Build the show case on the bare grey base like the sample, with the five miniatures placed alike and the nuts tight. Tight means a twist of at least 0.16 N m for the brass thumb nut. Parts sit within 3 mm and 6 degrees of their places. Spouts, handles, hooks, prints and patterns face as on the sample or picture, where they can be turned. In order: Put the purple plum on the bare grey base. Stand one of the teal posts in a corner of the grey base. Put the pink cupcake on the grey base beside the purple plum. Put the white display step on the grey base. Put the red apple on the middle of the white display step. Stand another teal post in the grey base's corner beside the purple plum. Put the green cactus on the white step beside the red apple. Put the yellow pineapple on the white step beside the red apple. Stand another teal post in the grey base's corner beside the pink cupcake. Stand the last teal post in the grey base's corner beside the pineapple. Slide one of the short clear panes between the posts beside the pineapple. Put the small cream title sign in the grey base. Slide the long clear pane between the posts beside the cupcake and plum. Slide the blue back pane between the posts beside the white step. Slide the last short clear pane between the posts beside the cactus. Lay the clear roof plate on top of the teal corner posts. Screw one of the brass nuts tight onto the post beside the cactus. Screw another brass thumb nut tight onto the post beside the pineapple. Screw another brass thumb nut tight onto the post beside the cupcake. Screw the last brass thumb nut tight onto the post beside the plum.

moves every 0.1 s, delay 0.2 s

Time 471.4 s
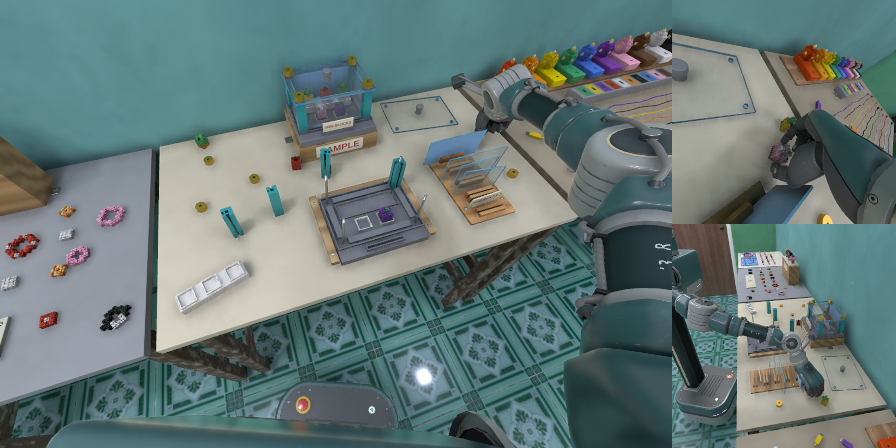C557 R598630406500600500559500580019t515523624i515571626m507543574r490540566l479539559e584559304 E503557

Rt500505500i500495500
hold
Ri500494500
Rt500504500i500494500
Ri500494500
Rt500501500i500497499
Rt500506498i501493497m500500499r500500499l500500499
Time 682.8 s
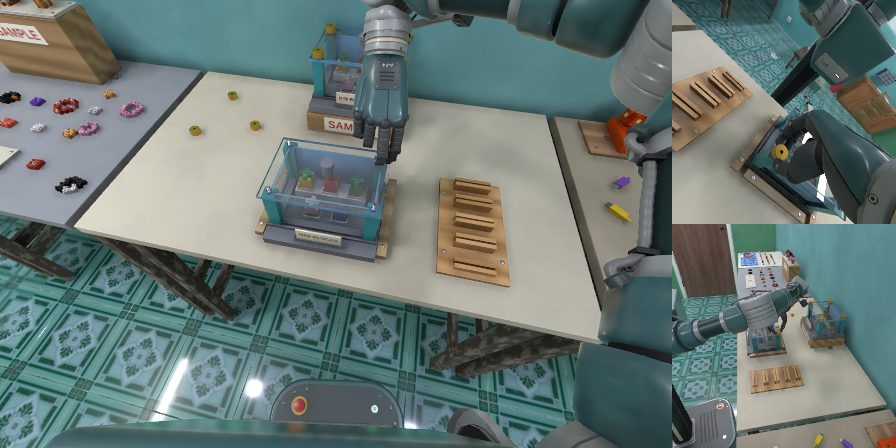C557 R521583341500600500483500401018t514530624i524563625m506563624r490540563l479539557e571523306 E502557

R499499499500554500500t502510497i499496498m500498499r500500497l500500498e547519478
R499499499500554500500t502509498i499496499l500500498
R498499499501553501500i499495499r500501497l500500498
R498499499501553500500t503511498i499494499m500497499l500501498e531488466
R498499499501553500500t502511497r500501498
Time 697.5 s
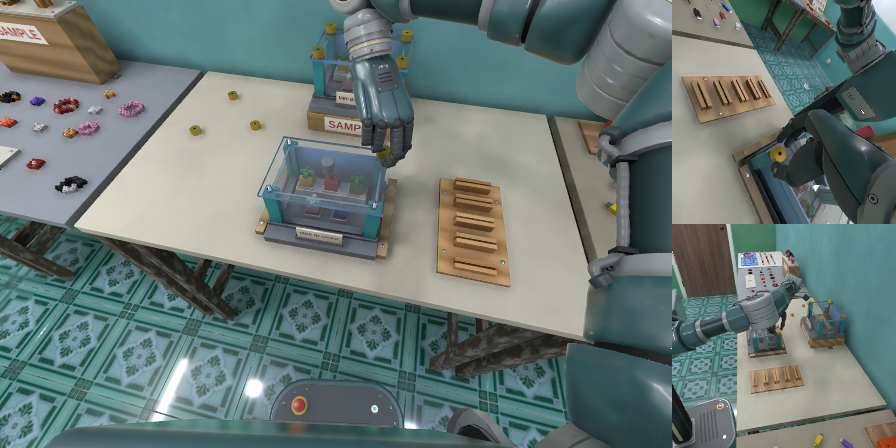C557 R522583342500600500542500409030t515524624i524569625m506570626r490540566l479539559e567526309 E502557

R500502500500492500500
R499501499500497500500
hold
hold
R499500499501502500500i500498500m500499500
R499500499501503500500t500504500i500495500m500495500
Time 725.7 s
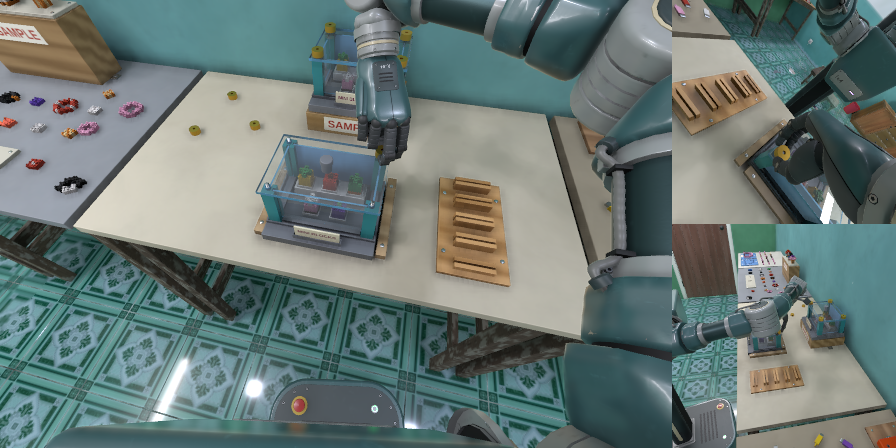C557 R522584343501600499515499401016t515532623i524562624m505564624r490541561l479540556e569531310 E502557

R498500499501505501500
R498501499500508500500m500485494r500501497l500501498
R497501499500512500500
R497501499501515500500
R497501499501516500500m499486495r499501499l500501499e509499496
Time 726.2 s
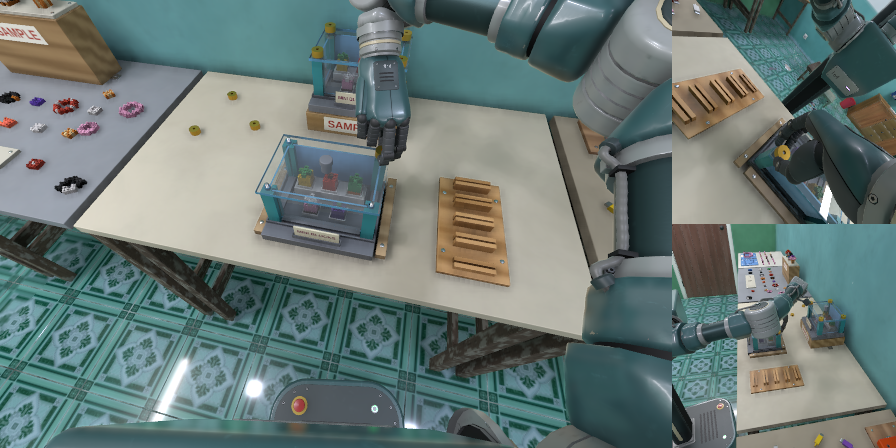C557 R522584342500600499508499400016t514532623i525561624m506565624r490541557l479540552e570531309 E502557

R497501499501517500500
R496501499501518501500
R495501499500518501500t509525491r500501499
R496501499500518500500t510525490i498495498m499483494
R495501500501517500500e511499494
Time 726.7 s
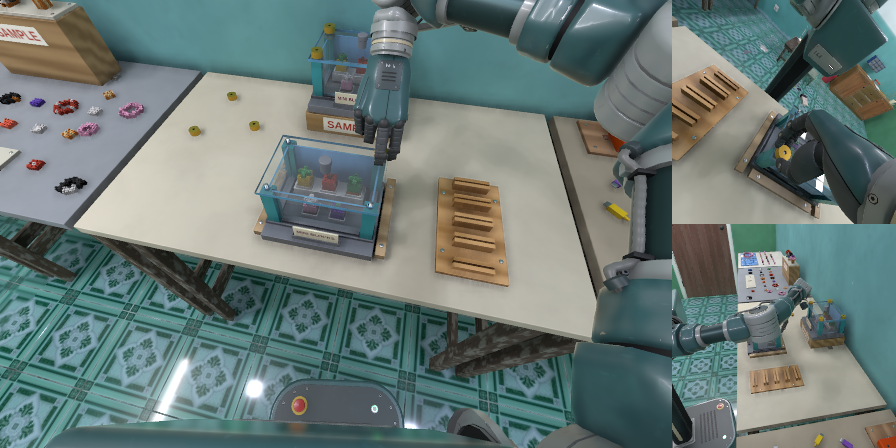C557 R522584342500600500480500402014t510533623i524558623m506566624r490542556l478542551e575531308 E502557

R495501500501515500500e510498494
R495501500501514500500t511526490m499484495e509499495
R495501500501514500500e509499495
R495501500501515501500
R495502501500514501500t513526489m499483494
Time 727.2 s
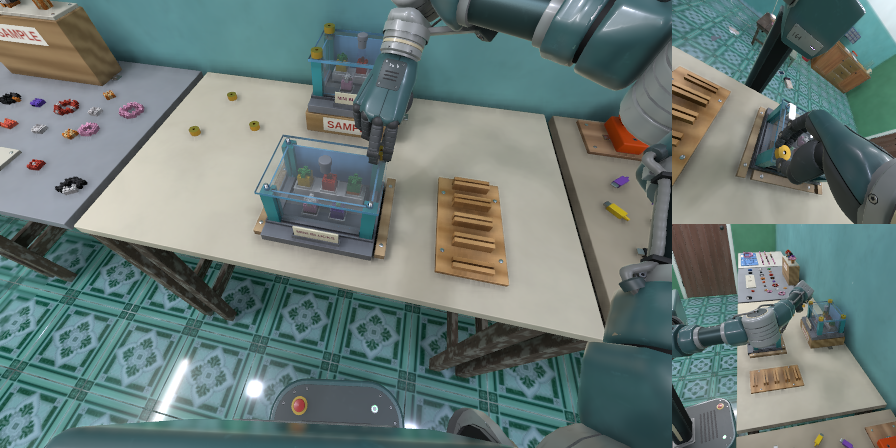C557 R522584342501600500456500410014t510533623i524558623m507566624r490543556l478542551e579531305 E502557

R495501501500512500500m498482493
R495501501501509500500m498483494
Rt514526490m498481493
Rt515526489m499482493
hold
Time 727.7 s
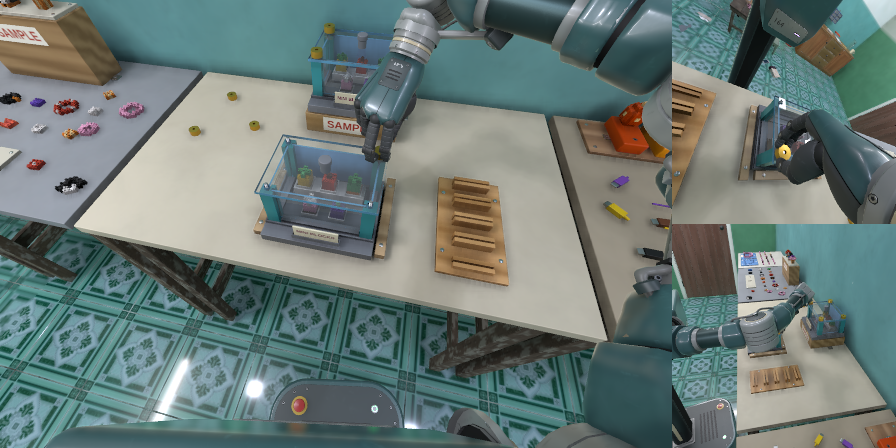C557 R522584342500600500442499419014t510533623i524557623m506566625r490543556l478542551e583531303 E502557

Rt513524491m499483494
Rt503511497i499498500m500492498
Rt496500500i500501500m500500501
R495501501500503500500t496499500m500501500
Rt497498499i500503500m500502500
Rt499498499i500504500m500503500
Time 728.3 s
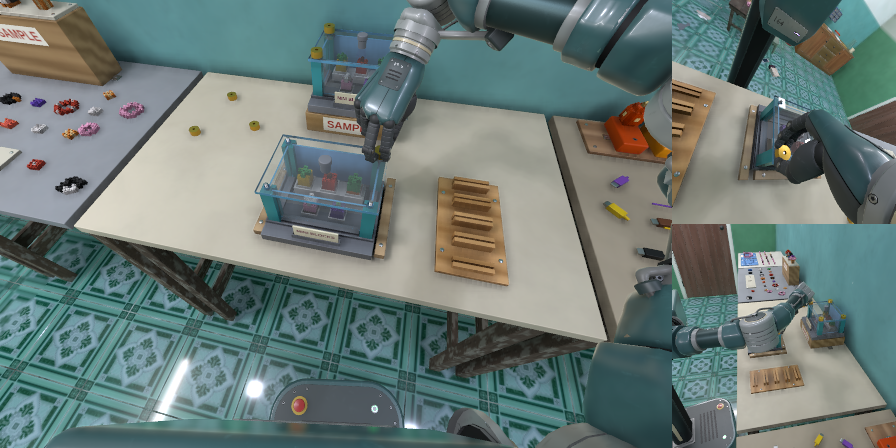C557 R522584342500600500441500419015t512531624i524557623m506567625r490543556l478542551e584531303 E502557

R494501501t499496500i500506501m500504501
Rt502493501i501511502m500507501r500498504l500499501
Rt503495501i500513503m500508502r500499504l501498505
Rt504497501i499512502m500507502r500498507l500499504
Ri498510502m500505502l500499503
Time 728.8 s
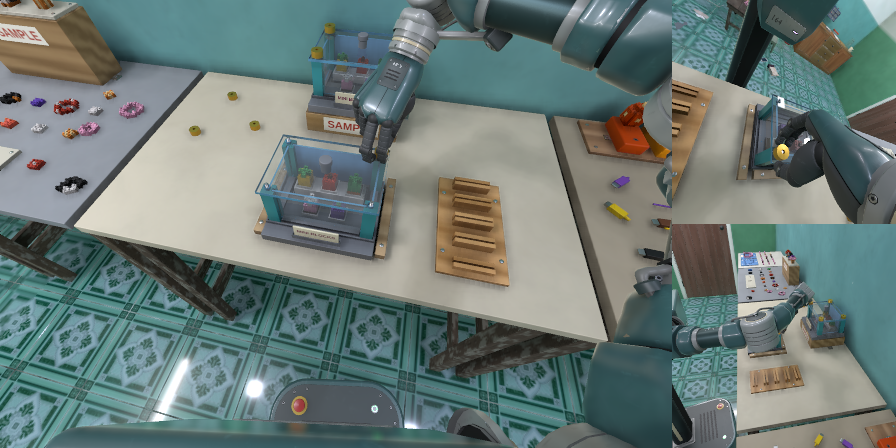C557 R521584343500600500441500420027t511526624i525564624m506571624r490541558l478541552e584531303 E502557

Ri498509501r500500504l500500502
Rr500500502
Rr500500502l501500502
Ri500503501r500500502
Ri500501501l500500502
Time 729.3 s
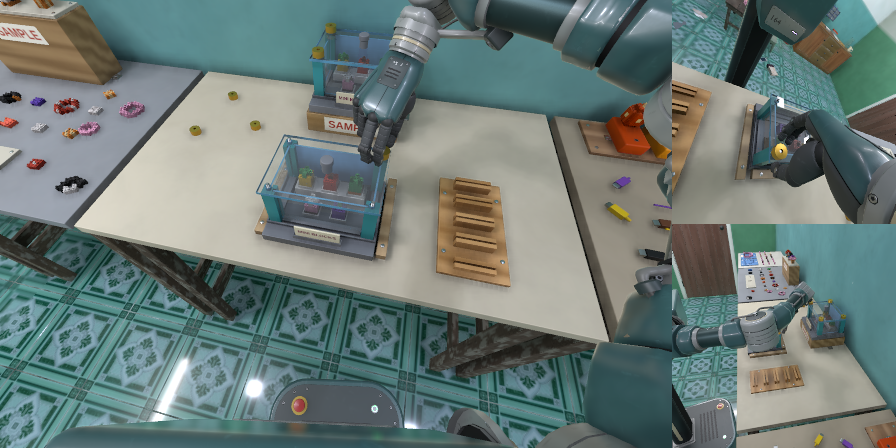C557 R521583343499600500440499420036t515524624i522574625m506575626r490540565l479540558e584531303 E502557

R499499498
R500494498i501500500m500501500
R499485499i501499500l501499501
R499477499i501496499m500496499e498490498
R499477499m500495499e497488498
R499483499m500494500
R499491499i500499500
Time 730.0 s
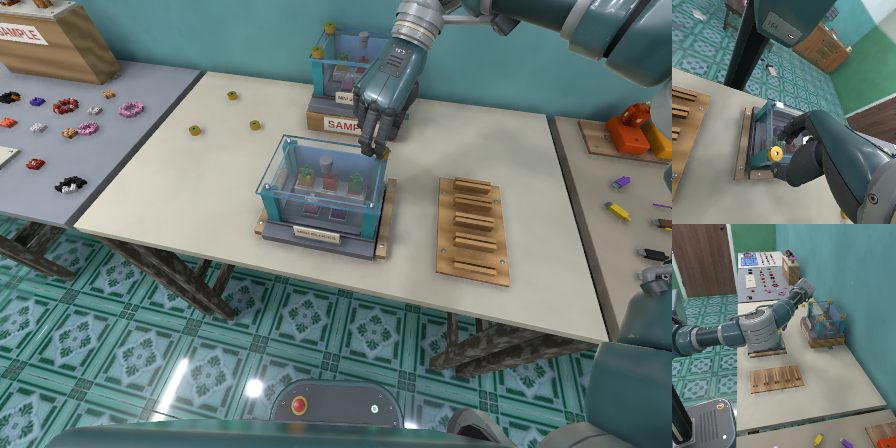C557 R521578342500600500440500420036t515524624i523573626m506576626r490540566l479539560e584528302 E502557

R499497499
hold
hold
B500502500
B501507500
B503517500
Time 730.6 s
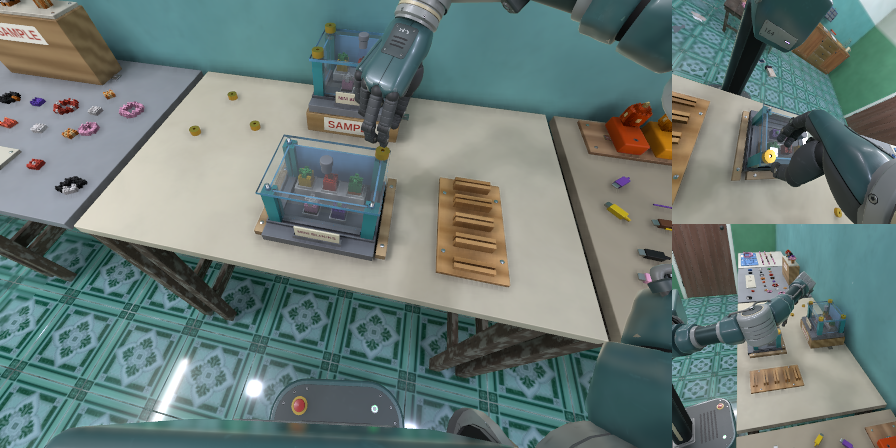C557 R521573342500600500440500420031t515524624i523570625m506570626r490540566l479539560e584526301 E502557

B505528500
B506538500
B508547501
B509554501
B510559500
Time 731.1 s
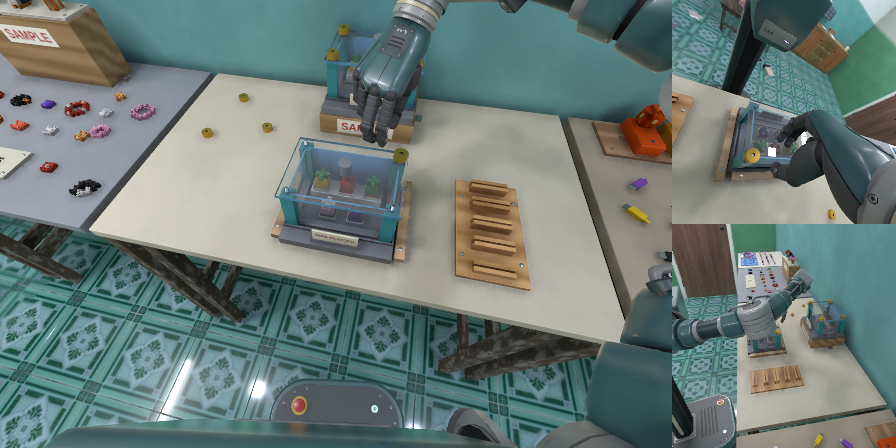C557 R520573343500600500440500420031t515524624i523570625m506570626r490540566l479539560e582526302 E502557

B510563500
B511566500
B511567501
B511565501
B511562501
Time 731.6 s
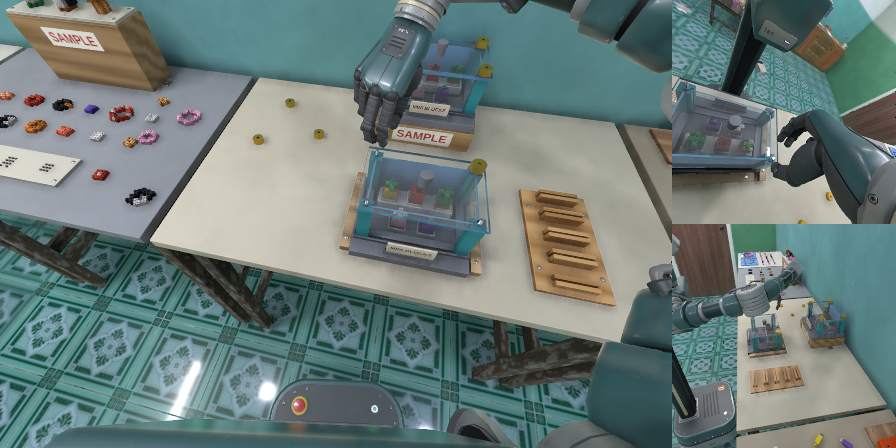C557 R521573342500600500440500420031t515524624i523570625m506570626r490540566l479539560e583526302 E502557

B510558500
B509553500
B507545500
B506536500
B504527500
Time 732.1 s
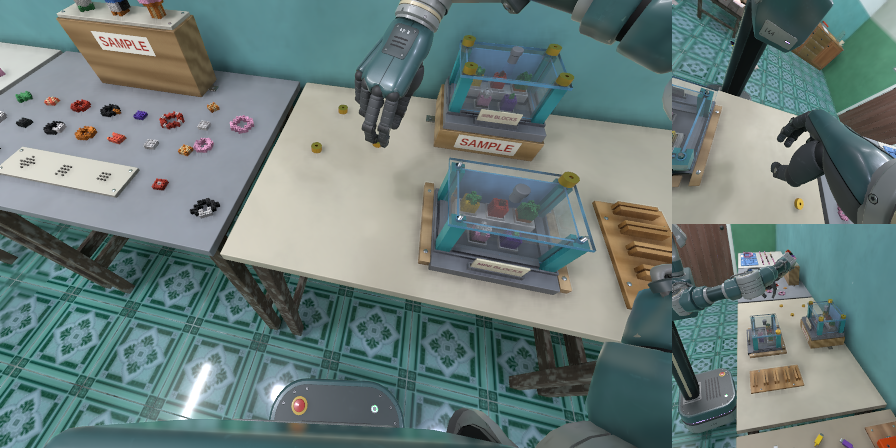C557 R522573342500600500440500420031t515524624i523570625m506570626r490540566l479539560e584526301 E502557

B503517500
hold
hold
hold
hold
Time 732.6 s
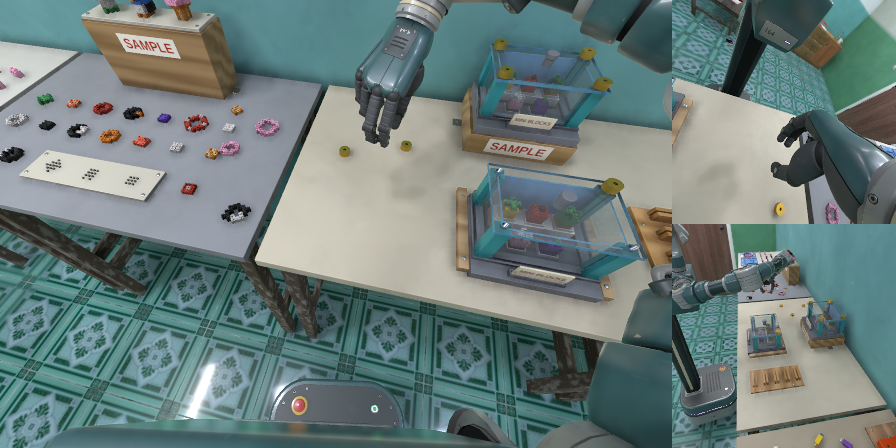C557 R522573342500600500440500420031t515524624i523570625m506570626r490540566l479539560e585526301 E502557

hold
hold
hold
hold
hold
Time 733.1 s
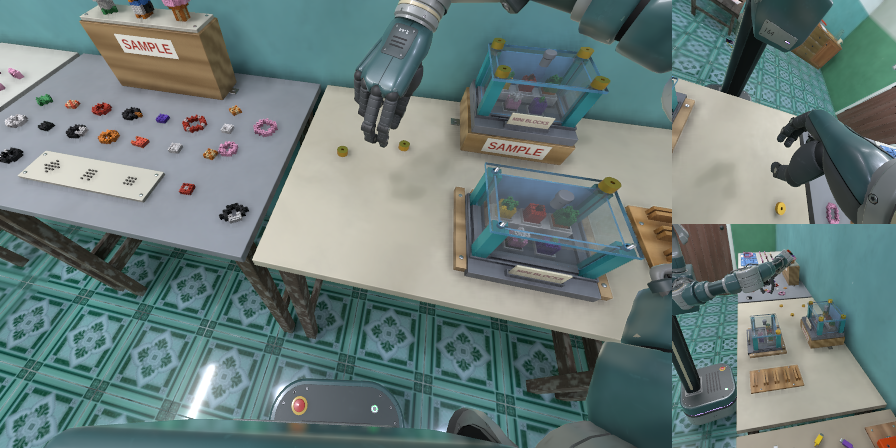C557 R521573342500600500440500420031t515524624i523570625m506570626r490540566l479539560e584526301 E502557

E492500
E468500
E435500
E403500
E383500
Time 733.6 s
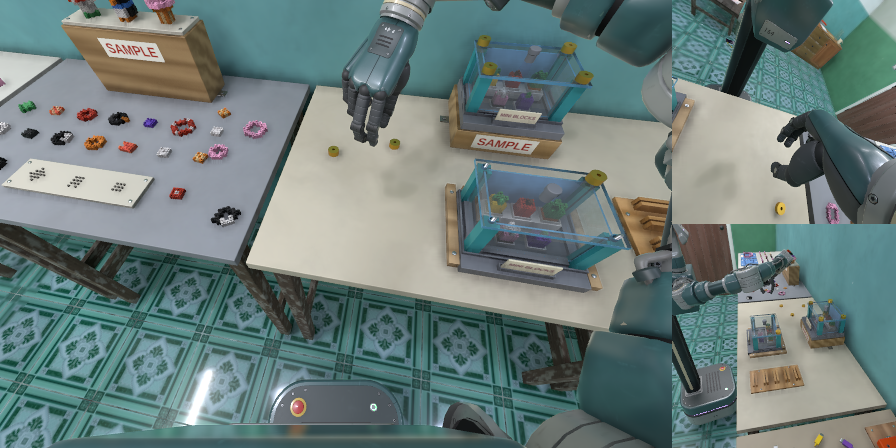C557 R514573344500600500445500416031t515524624i523570625m506570626r490540566l479539560e579526307 E498557

E380500
E394500
E424500
hold
hold
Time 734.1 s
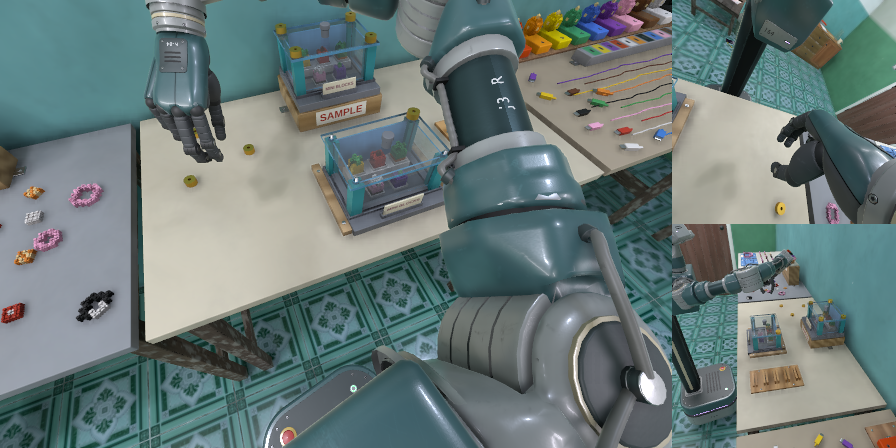C557 R450573332500600500500500400031t515524624i523570625m506570626r490540566l479539560e524526337 E465557

hold
hold
hold
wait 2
R494503506500505500500t500499500i500501500m500501500
R487506513500510500500
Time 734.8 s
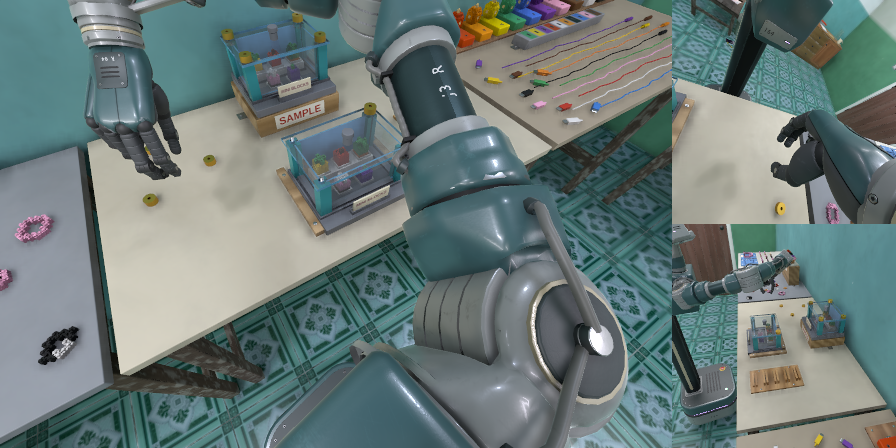C557 R440573326500600500510500401031t515524624i523570625m506570626r490540566l479539560e514526339 E459557

R484508518500514500500
R484507519500517500500
R485507518500518500500
R485506516501518500500
R486506515501518500500
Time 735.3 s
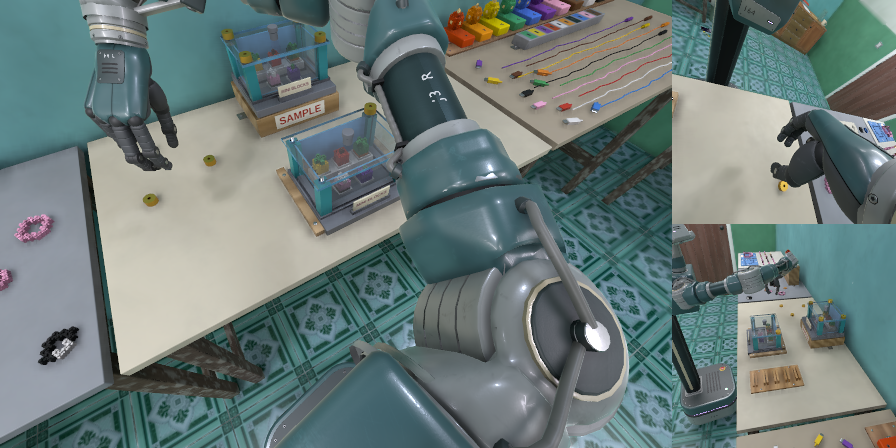C557 R434576334500600499491499400033t514523624i524571625m506571626r490540566l479539560e511529339 E459557

R487506514500518500500
R488506514500518500500
R488505513501518501500
R489505512501519501500
R489505512500519500500
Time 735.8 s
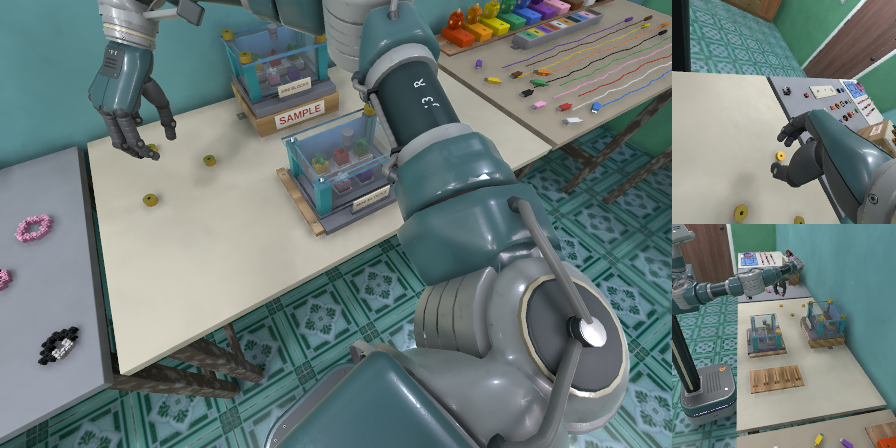C557 R427580343500600499458499409033t514523624i524571625m506571626r490540566l479539560e510532339 E459557

R489505513500518500500
R489505512500518500500
R489505512500518500500
R489505512501518500500e498500500
R489505512501518500500e499497499
